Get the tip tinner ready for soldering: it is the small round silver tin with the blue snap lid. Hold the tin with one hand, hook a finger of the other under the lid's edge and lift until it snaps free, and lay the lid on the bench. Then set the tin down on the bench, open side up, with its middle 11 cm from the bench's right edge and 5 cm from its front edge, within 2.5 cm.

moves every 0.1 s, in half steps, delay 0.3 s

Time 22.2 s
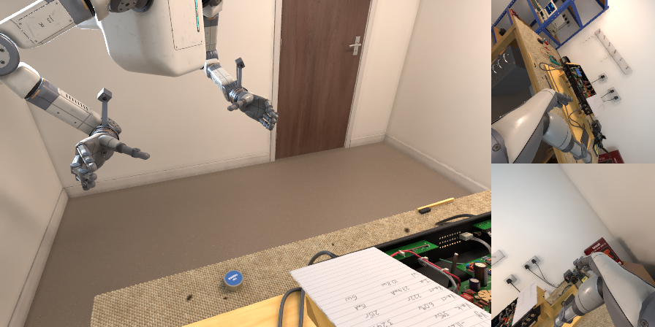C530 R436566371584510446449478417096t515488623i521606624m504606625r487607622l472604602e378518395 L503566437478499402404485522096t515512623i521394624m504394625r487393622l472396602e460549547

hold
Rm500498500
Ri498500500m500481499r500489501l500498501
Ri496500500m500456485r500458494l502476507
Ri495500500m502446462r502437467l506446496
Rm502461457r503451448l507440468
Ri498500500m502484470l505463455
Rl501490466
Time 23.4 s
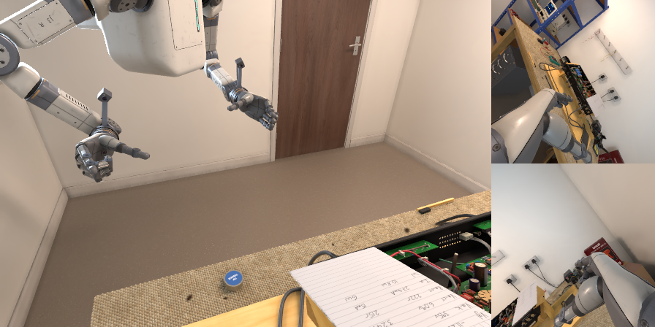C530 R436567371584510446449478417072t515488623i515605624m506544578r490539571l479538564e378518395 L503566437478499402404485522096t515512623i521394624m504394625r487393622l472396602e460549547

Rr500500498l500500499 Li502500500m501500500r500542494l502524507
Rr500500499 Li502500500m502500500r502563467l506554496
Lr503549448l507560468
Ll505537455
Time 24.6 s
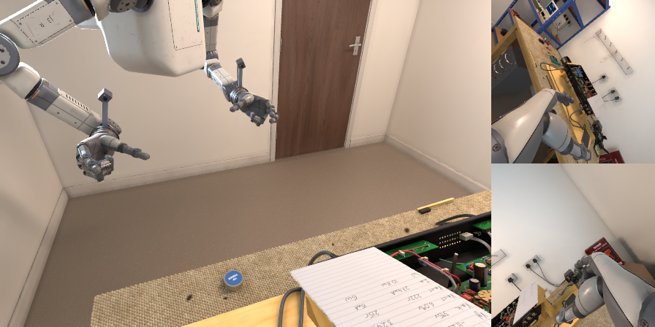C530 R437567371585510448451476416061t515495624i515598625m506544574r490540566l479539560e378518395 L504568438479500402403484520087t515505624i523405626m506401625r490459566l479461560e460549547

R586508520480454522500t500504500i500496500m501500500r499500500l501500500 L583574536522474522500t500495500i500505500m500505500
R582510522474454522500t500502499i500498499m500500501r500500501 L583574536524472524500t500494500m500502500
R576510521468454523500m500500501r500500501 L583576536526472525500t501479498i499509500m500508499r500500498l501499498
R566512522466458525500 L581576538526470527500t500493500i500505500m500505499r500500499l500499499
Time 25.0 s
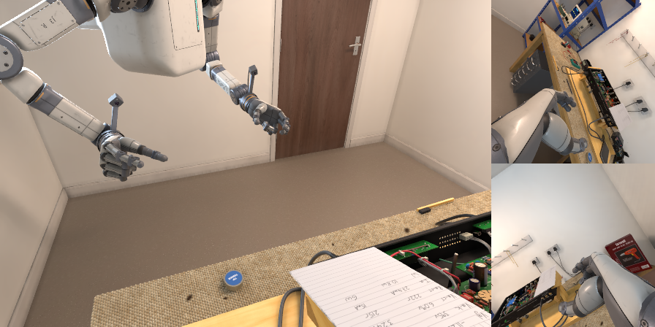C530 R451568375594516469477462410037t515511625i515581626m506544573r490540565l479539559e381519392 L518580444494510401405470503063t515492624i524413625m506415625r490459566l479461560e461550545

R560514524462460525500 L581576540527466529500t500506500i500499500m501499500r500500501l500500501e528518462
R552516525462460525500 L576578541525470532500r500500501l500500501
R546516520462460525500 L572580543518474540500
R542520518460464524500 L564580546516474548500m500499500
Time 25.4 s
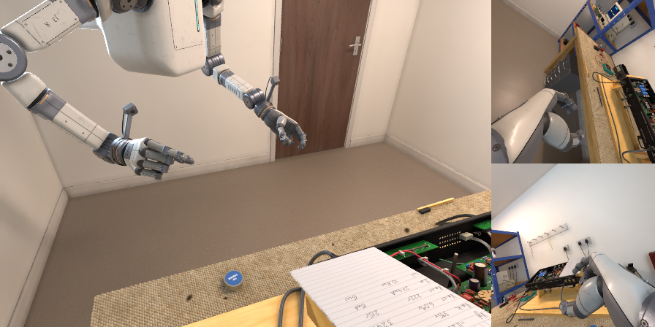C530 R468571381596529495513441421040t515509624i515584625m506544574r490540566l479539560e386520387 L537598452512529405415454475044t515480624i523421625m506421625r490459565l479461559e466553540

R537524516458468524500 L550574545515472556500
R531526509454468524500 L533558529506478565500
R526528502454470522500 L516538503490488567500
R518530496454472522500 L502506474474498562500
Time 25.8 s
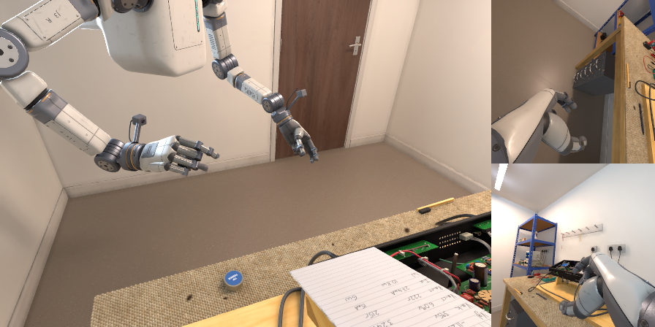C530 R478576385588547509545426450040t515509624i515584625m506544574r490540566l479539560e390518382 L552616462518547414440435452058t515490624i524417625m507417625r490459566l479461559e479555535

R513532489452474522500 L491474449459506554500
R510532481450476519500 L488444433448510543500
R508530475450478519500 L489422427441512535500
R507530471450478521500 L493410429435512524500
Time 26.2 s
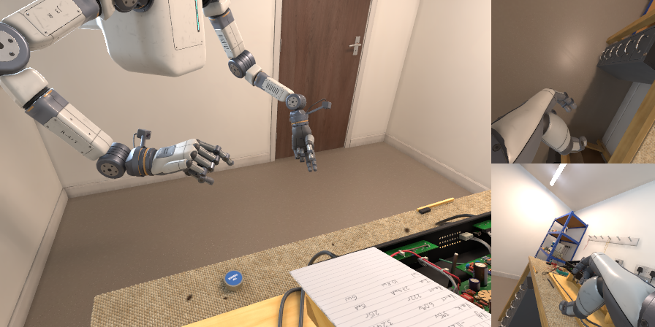C530 R482583385576565507565425489040t515509624i515584625m506544574r490540566l479539560e394516378 L555621460502542409481411458058t515490624i524417625m507417625r490459566l479461559e495552530

R505530466448478521500 L496404437431508512500
R504528460448480521500 L499398450429504503500
R500526454448482521500 L502392462430504501500
R501522448446486521500 L504398474430498497500
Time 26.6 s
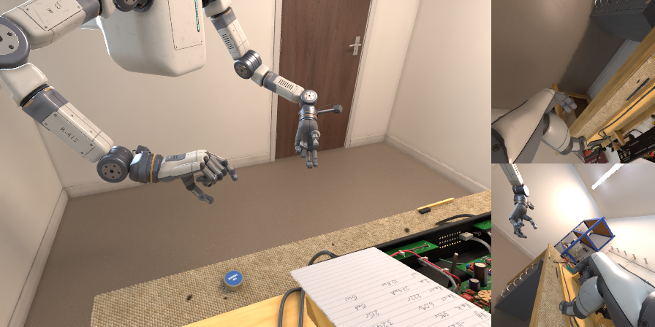C530 R484590379565576492575439527040t515509624i515584625m506544574r490540566l479539560e396514376 L552602445489497401501400503058t515490624i524417625m507417625r490459566l479461559e501551522

R499520444446488521500 L503410486431488489500
R499520446446490523500 L502416496431480485500
R499524450446492521500 L504420504431476483500
R502536458460494514500 L505422509433476484500
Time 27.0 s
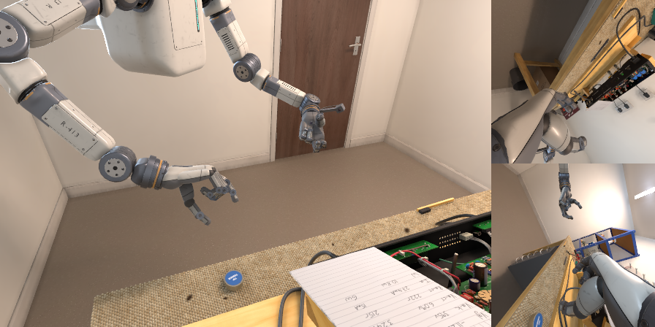C530 R483595367554578468577469556040t515509624i515584625m506544574r490540566l479539560e398513374 L552578438489448415500415552058t515490624i524417625m507417625r490459566l479461559e500552515

R508552463483496506500 L507424509439480486500
R513552473 L505438507449484489500
R509540485 L504456504465488491500
R505524494 L502474504480492494500
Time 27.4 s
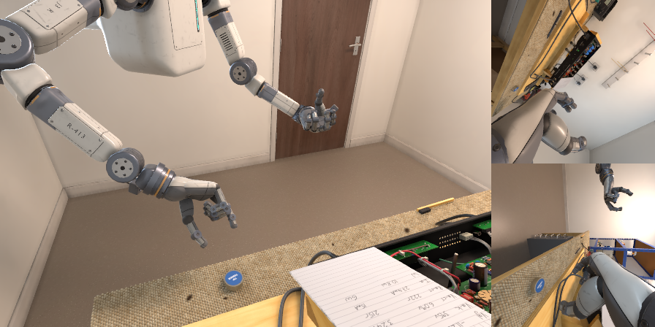C530 R483602356546570446576500565040t515509624i515584625m506544574r490540566l479539560e399516375 L553560441492414449480452585058t515490624i524417625m507417625r490459566l479461559e497553505

R502510500
L500498500498500500500
hold
Rt500502500i500498500
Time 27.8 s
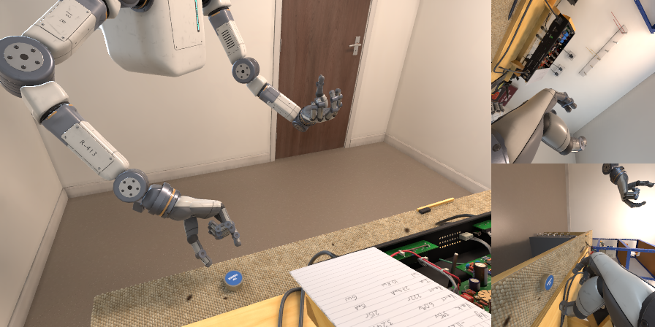C530 R485609353547570447576500565040t515509624i515584625m506544574r490540566l479539560e405523376 L554551442491405469470473592058t515490624i524417625m507417625r490459566l479461559e499551498

R502510496t500506500i500494500r500500499l500500499
R509530493t501517499i501484499m500500497r500500497l500500498
R517546492t500508500i500493500m500500499r500500499l500500499
R519554490t500496500i500505500m500500501r500500501l500500501
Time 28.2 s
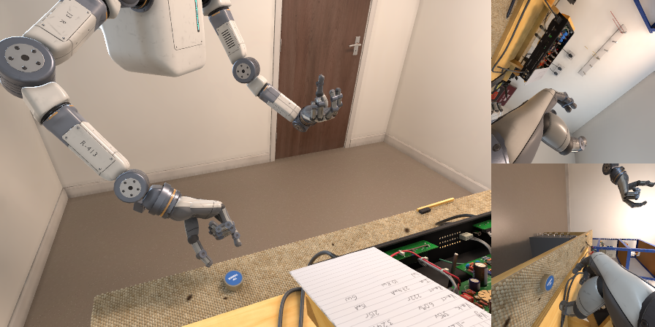C530 R485610353547571447576500565038t515510624i515583625m506544574r490540566l479539560e405523376 L554551442490405470470474592058t515490624i524417625m507417625r490459566l479461559e499551498

R515548491i499509501
R509536493
R505528494
R504526496
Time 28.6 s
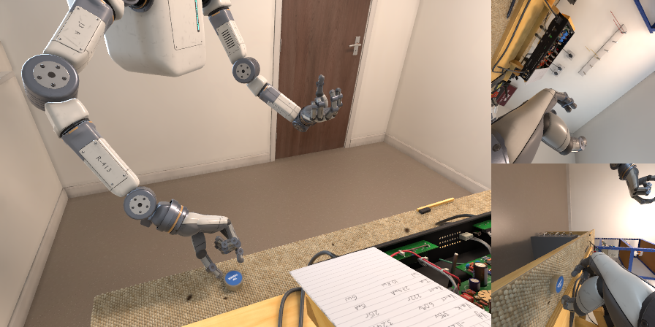C530 R488620351547571447576499565029t515517624i515578625m506544574r490540565l479539559e412530378 L554551442491405470471474592058t515490624i524417625m507417625r490459566l479461559e499551498

R502518498
hold
hold
Rt500502501i500499500
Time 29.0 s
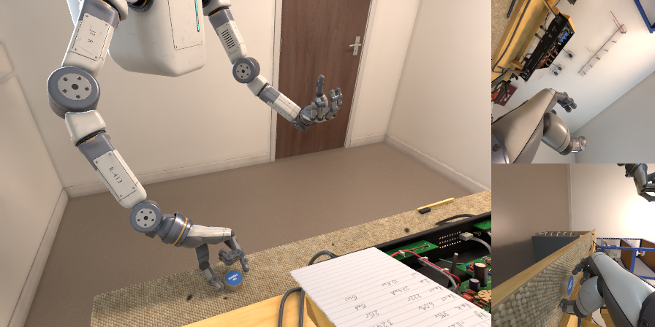C530 R489625350547571447576499565035t515513624i515581626m506544574r490540566l479539560e418536381 L554551442491405470471474592058t515490624i524417625m507417625r490459566l479461559e499551498

Rt500506501i500495500
Rt500505500
Rt500505500i500495500
Rt500504500i500494500
Rt500504500i500494500
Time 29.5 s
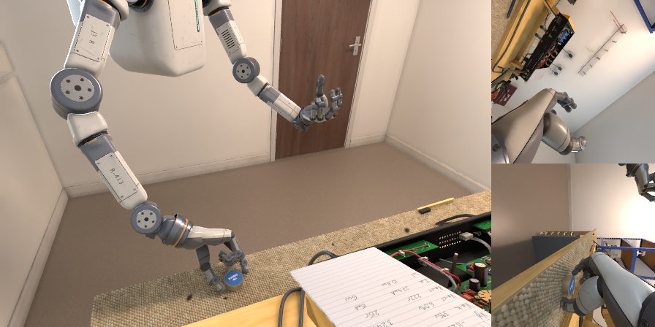C530 R489626350547571447576500565032t515515625i515580626m506544574r490540566l479539560e419536381 L554551442491405470471474592058t515490624i524417625m507417625r490459566l479461559e499551498

Rt499500500i500498500
Rt500505499i501494499m500500499r500500499l500500499
Rt500511498i501489498m500500497r500500497l500500497
Rt501514497i501486497l501500497
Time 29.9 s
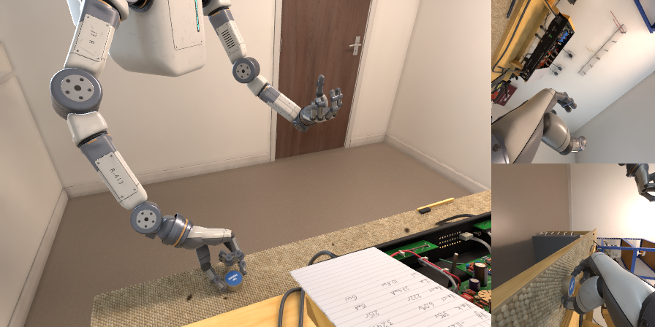C530 R489626350546571447576500565025t515519625i515574626m506544574r490540566l479539560e419536381 L554551442490405470471474592058t515490624i524417625m507417625r490459566l479461559e499551498

Ri501487497m500500497r500500497
Rt501515497i502486497m500500497r500500497l501501498
Rm500500497l501500498
Rt501514497m500500497r500500497l500500498
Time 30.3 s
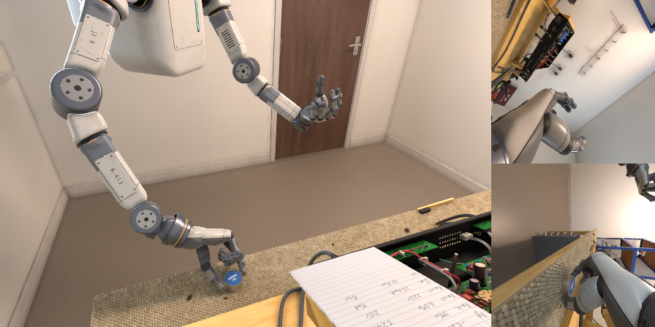C530 R489626350546571447576500565023t515520624i515573626m506544572r490540563l479539557e419536381 L554551442490405470471474592058t515490624i524417625m507417625r490459566l479461559e499551498

Rm500500497l500500498
Rm500500497r500501497l500500498
R500488500 L500500498
R500468500m500500497l500501498 L498500498
R502442502r499501498 L496498496
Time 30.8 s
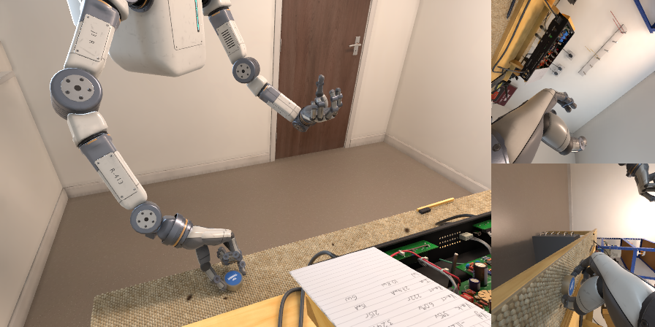C530 R489626350546571447576500565023t515520624i515572625m506544567r490540560l479540554e419536381 L554551442490405470471474592058t515490624i524417625m507417625r490459566l479461559e499551498

R505418507 L497498494
R514406517502502500500i501486497m500501499r500501499l500501499 L497498494
R529404533506504499500 L497496494e497502506
R540410546508504497500r500502499 L497496494e497504506
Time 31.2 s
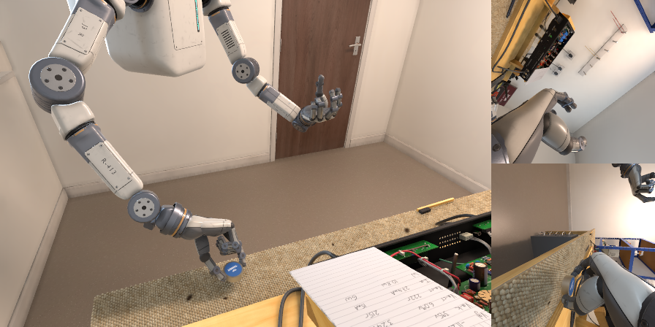C530 R490617350546571446576500565023t515520624i515572625m506544564r490541557l479541552e414531378 L554551442490405470470474592058t515490624i524417625m507417625r490459566l479461559e499551498

R543416554510504497500 L497498492e496502502
R545420556510506497500 L495496489e494504497
R547418557510506497500 L495494489e494504499
R547420557510506497500e497510506 L495494487e494504499
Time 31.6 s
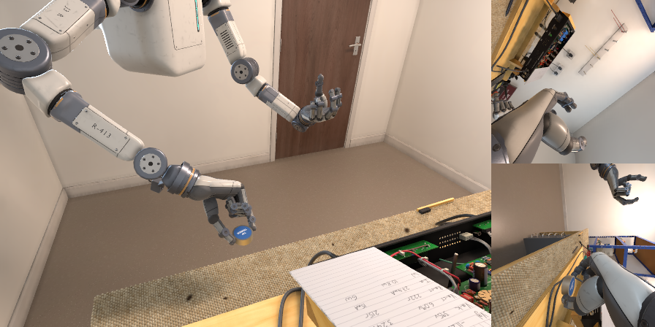C530 R495599356546572448577497563024t515520624i515572625m506545563r490542556l478541551e406520374 L553550440490405470471474592058t515490624i524417625m507417625r490459566l479461559e498551498

R549418557510506497500 L493496487e494502499
R547422557510504497500 L493496487e494502501
R547420555509504495500 L493494487e494504501
R547420555508506497500 L493492487e492504501
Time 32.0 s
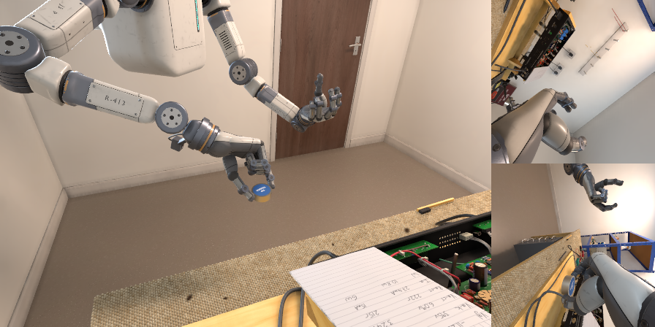C530 R506580370544576452580490559024t515520624i515572625m506545563r490543556l478541551e404519374 L552549438490405470471474592058t515490624i524417625m507417625r490459566l479461559e497552498

R545418554508506497500 L493490487e492504501
R545420554510506497500 L495490487e494504503
R547422557510506497500 L497488490e495504506
R547420557510506497500 L497488492
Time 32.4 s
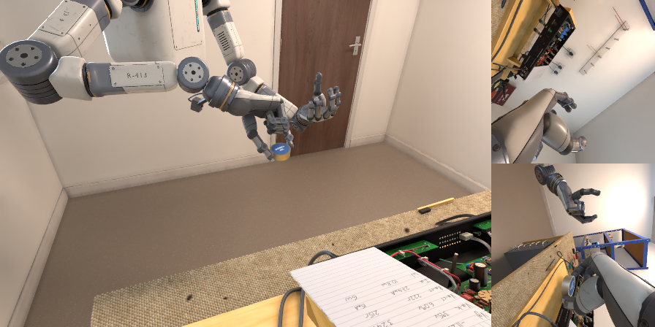C530 R516563382544578455582484555024t515520624i515572625m506545563r490543556l478541551e409524375 L550547435490405470470474592058t515490624i524417625m507417625r490459566l479461559e495553498

R545420554508506497500 L497490494
R547422559510506497500 L498490496
R547430561510506497500 L498490498
R550440569508504499500 L498490498e499502508
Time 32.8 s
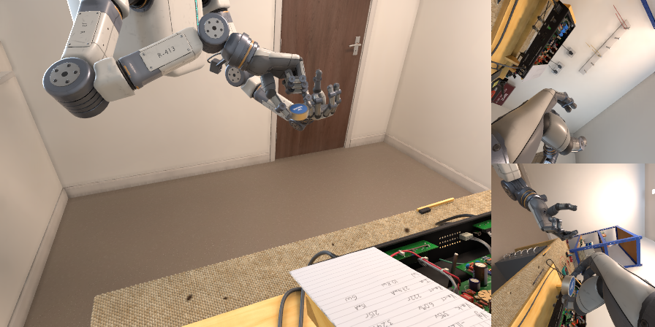C530 R526545395544580459584478549024t515520624i515572625m506545563r490543556l478541551e424532377 L550545433490405470471474592058t515490624i524417625m507417625r490459566l479461559e494553499

R551456579504500500500 L500492498e501502506
R550476587500496500500 L500494498e500502502
R546494587498496500500 L500494498
R537502574498496502500 L498494498
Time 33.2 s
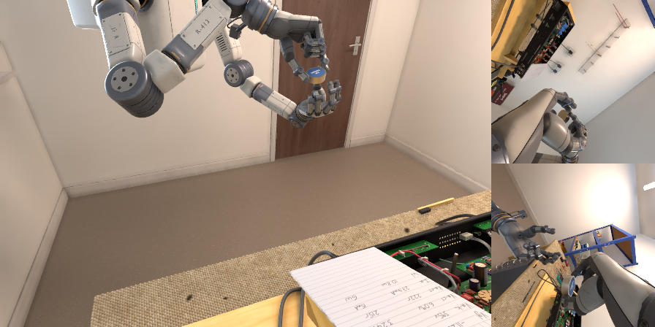C530 R537531409544582463586474545024t515520624i515572625m506545563r490543556l478541551e447534382 L549543432490405470471474592058t515490624i524417625m507417625r490459566l479461559e493554500

R527504555 L500496498
R515502532500498500500
L500498500
hold
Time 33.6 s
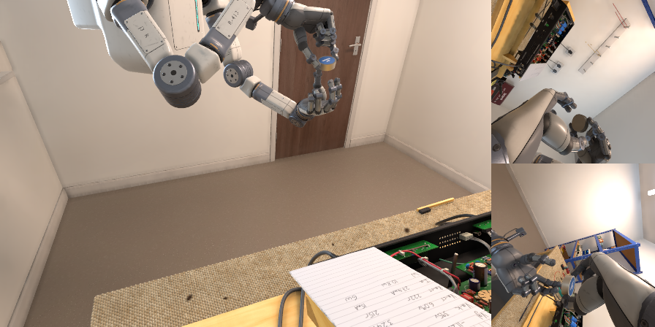C530 R546530426544582463585476548024t515520624i515572625m506545563r490543556l478541551e465534392 L549542431491405470471474592058t515490624i524417625m507417625r490459566l479461559e492554500

hold
L500498500t500498500i500501500m500501500
L500488498498500500500t500494500i500502500m500502500
L500480498t501482498i499509500m500508499r500500498l500500498
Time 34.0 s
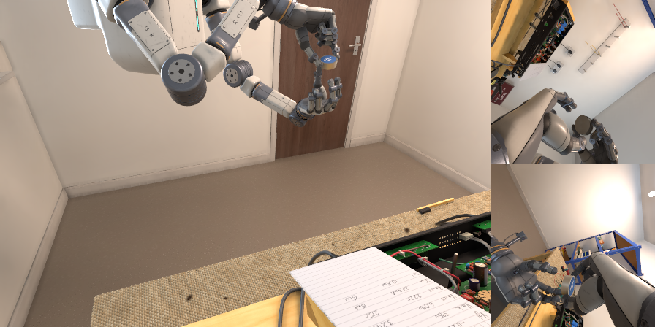C530 R548530429544582463584476548024t515520624i515572625m506545563r490543556l478541551e468533395 L549541431490405470471474592058t515490624i524417625m507417625r490459566l479461559e492554500

L498478496t500493500i500504500m500503500r500500499l501500500
L498480496t499504500i500499500m500500501r500500501l500500501
L498482496m500497501
L498484496
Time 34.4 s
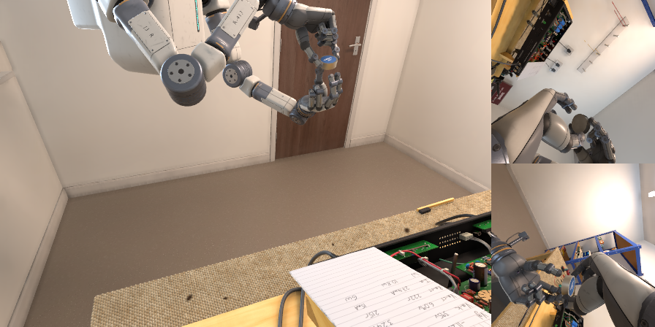C530 R548530429544582463584476548024t515520624i515572625m506545563r490543556l478541551e467534395 L549538431490405470470474592041t516479624i523422625m507422625r490459565l479461558e492554500

L498490496
hold
R500500502
hold
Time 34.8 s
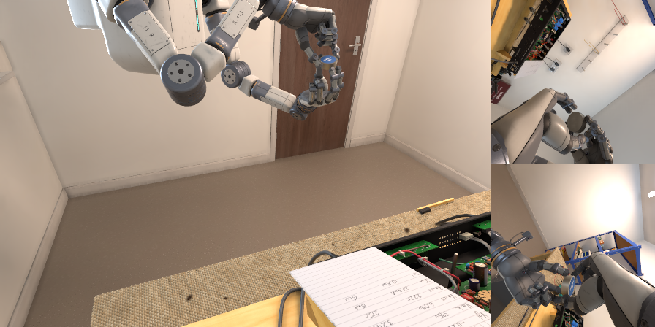C530 R548530429544582463584476548024t515520624i515572625m506545563r490543556l478541551e467534395 L549535430490405470471474592051t515486624i523420625m507419626r490459566l478461560e490555501

Lt500494501i500505500m500506500
R500500500
Lt500495500i500505500m500506500
Lt500495500i500505500m500506500
Lt500495500i500505500m500506500
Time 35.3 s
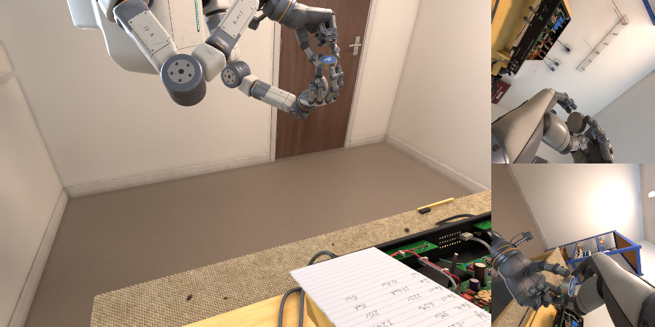C530 R548530429544582463584476548024t515520624i515572625m506545563r490543556l478541551e467534395 L549534430490405470471474592049t515485624i523421625m507421626r490459566l478461560e490555501

Lt500501500i500505500m500503500
Lt501496499i500502500m500503499
Lt501491498i500502499m500504498r500500498l501500498
Lt501489498i500503499m500505498r500500497
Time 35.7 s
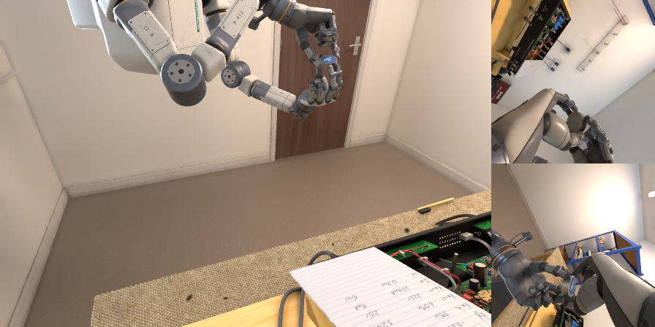C530 R548530429544582463584476548024t515520624i515572625m506545563r490543556l478541551e467534395 L549534430490405470471474592038t515480625i523427625m507428626r490459566l478461560e490555501

Lt501491499l500500497
Lr500500498
Lt500491499i499504500r500500498
Lt500490498m499506499r500500497l500499498
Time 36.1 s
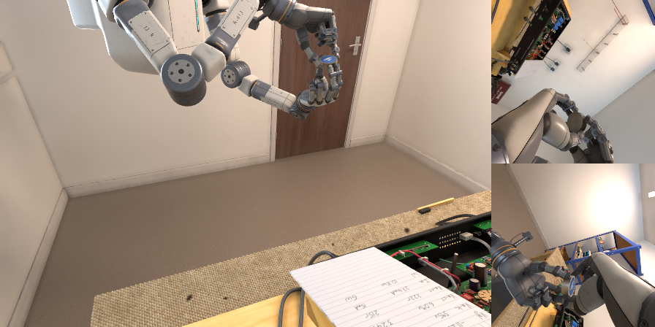C530 R548530429544582463584476548024t515520624i515572625m506545563r490543556l478541551e467534395 L549535430490405470471474592035t515479624i524428625m507429625r490459565l479461558e490555501

Rt501511498i501490498 Lt501488497i499505499
Rt500504500i500497500 Lt501486497i500506499m500508498r500499497l501499498
Rt500499500i500501500 Lt501486497i500507498m500509497l500499498
Rt500497500i500503500 Lt501485497r500499498l500499498
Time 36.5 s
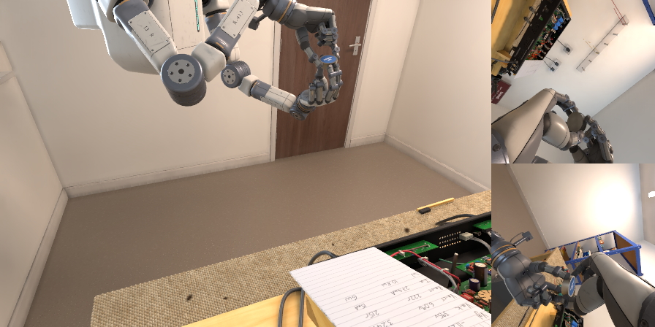C530 R548530429544582463584476548024t515520624i515572625m506545563r490543556l478541551e467534395 L549535430490405470471474592034t515478625i523429626m506429625r490460562l478460556e490555501

Rt500495500i500504500 Lt501484496i499508498m500510497r499499498l500499498
hold
Rt500498500i500503500m500499504r500499502l500499502
Rm500498507r500498506l501498505 Lt501483496r500499498l500500499
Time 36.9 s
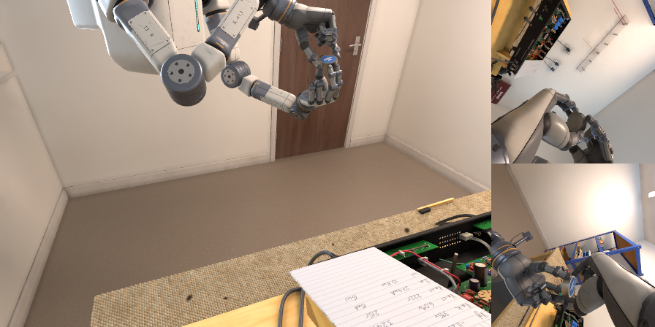C530 R548530429544582463584476548028t515518624i514575626m506545563r490543556l478541551e467534395 L549535430490405470471474592033t515477624i524430625m506429626r490458559l478459553e490555501

Rt500501500i501501500m500498507r500499505l500499504
R500502500i501500500m500500506r500499503
R500504500m500501504r500498504l500500502
R500506502m500501503
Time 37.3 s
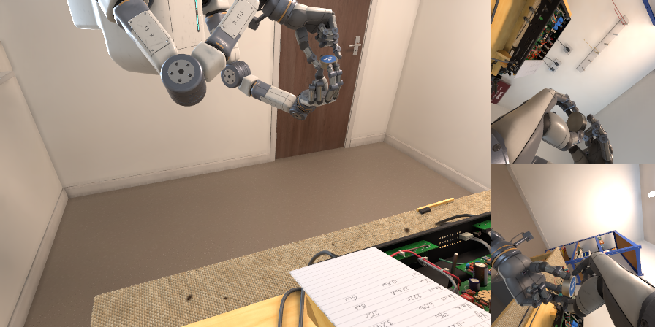C530 R548530429544582463584476548031t515515624i514579626m506543568r490541560l478540554e467534395 L549534430490405470471474592033t515477624i524430625m507430626r490457557l478458552e490555501

R502506502
Rm500500501r500500502l500500502
hold
Rr500501501
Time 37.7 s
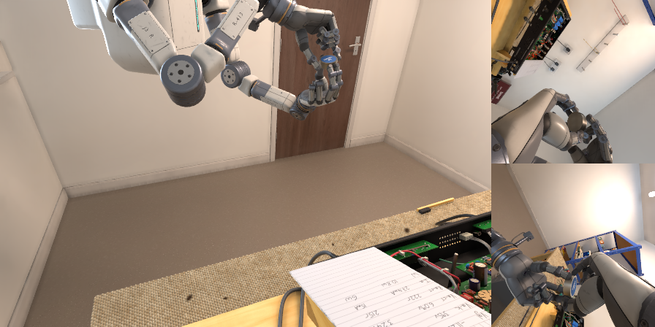C530 R548531429544582463584476548030t515516624i515579626m506544573r490539564l478540557e467534395 L549535430490405470471474592033t515477624i524430625m507430626r490457556l478458551e490555501

Rr500501501l501499501
Rt500505500i500495500l501499501
hold
Rt500505500i500495500
Rt500504500i500494500
Rt500499500i500494500
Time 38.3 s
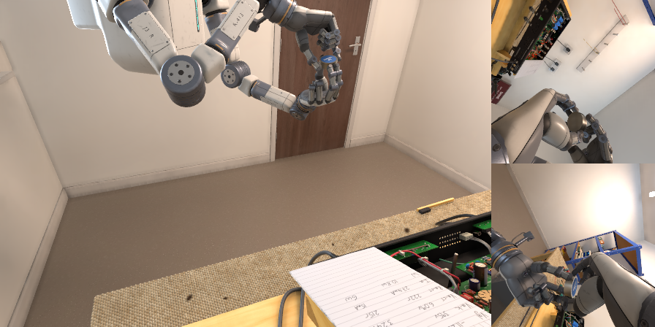C530 R548531429544582463584476548029t515517624i515577626m506544574r490540566l479539559e467534395 L549535430490405470471474592033t515477624i524430625m507430626r490457556l478458551e490555501

Rt500503499i500497499
Rt501511498i501491498m500500498r500500498l500500499
Rt502518496i502485496m500500497r500500497l500500497
Rt501519495i502482495m500500497l501500497
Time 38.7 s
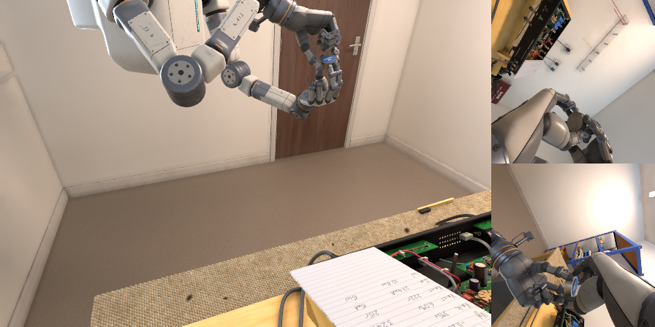C530 R548531429544582463584476548023t515519625i515572626m506544574r490540566l479539559e467534395 L549535430490405470471474592033t515477624i524430625m507429626r490457556l478458551e490555501

Rt501519496i502481495m500500497r500500497
Rm500500497r500500497l501501497
Rm500500497r500500497
Rm500500497r500500497l500500498
Rt502523494i503478494m500500497r500500497l500500498 Lt501480495i498509498m500511496
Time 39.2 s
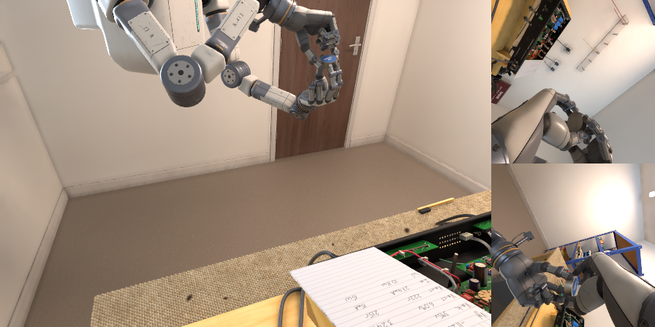C530 R548531429544582463584476548020t515522624i515571625m506544570r490540563l479539556e467534395 L549534430490405471471474592033t515477624i524430625m507430626r490457556l478458551e490555501

Rt503535488i505467487m500500497l500501498 Lt502473492i498513497m499515495
Rt504538485i506463484m500500497r499501498 Lt502472491m499515494
R498498500t505539485i505463484m500501498l500501499 Lt503471491
R498496500r500501499
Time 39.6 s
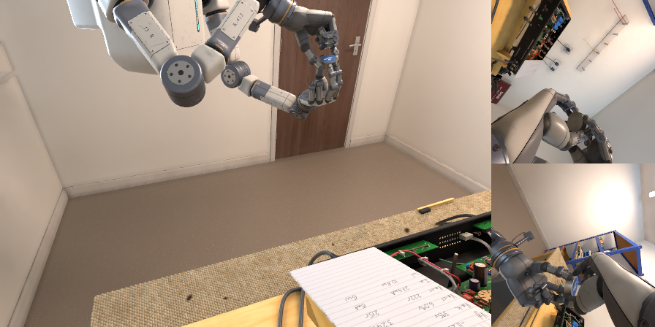C530 R548531429544582463584476548020t515522624i515571625m507544566r491540559l479540553e467534395 L549534430490405470471474592033t515477624i524430625m507430626r490457556l478458551e490555501

R500494498t504533488i504467487m500501499r500501499l500501499
R500492498t505537486i507464485 Lt502468489i498515496m500516494
Rt504539485i505463484r500501499 Lt503465487i498517495m500518493
Lt504461484i498519494m500520491
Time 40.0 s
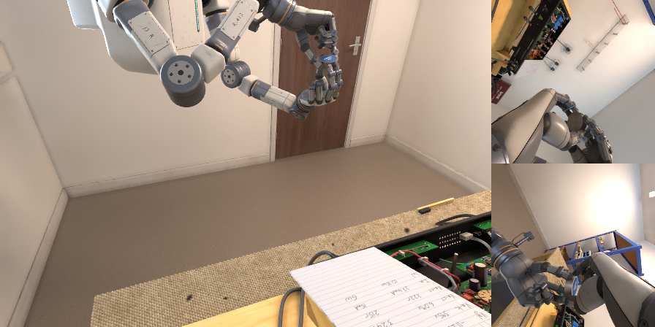C530 R548531429544582463584476548019t515523624i514570625m507545563r490541557l479541552e467534395 L549534430490405471471474592032t515477624i524430625m506430625r490457556l478458551e490555501

hold
L502504500500500500500
hold
hold
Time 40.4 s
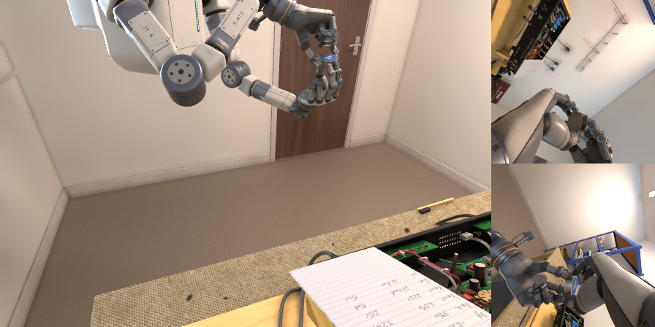C530 R548530429544582463584476548020t515523624i517570625m507545563r490542556l478542551e467534395 L549534430490405471471475592031t515477624i524431625m506430626r490457556l478458551e490555501

R498496500500500498500
R498494498502500496500
R498492496505502494500t505538484i503462483r499501499
R498490496503502494500
